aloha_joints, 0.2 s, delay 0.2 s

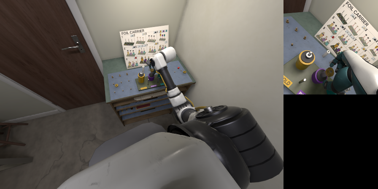R joints 17 22 107 21 -85 6, 509 -335 138, 0 0 -100, 100 0 0, 27, tips 15 18 125, 14 77 126, 6 44 74, -10 40 66, -21 39 60. Torso joints 404. Base. Camera 58 -34 672, 47 -22 -86, -42 -91 0
[0.300, 0.390, 1.867, 0.364, -1.492, 0.113, 0.28, 0.015, 0.018, 0.125, 0.014, 0.077, 0.126, 0.006, 0.044, 0.074, -0.010, 0.040, 0.066, -0.021, 0.039, 0.060, 0.404, 0.000, 0.000, 0.000]

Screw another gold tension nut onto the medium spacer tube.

[0.313, 0.386, 1.851, 0.360, -1.490, 0.107, 0.27, 0.015, 0.019, 0.125, 0.015, 0.075, 0.126, 0.006, 0.044, 0.074, -0.010, 0.040, 0.066, -0.022, 0.039, 0.059, 0.404, 0.000, 0.000, 0.000]
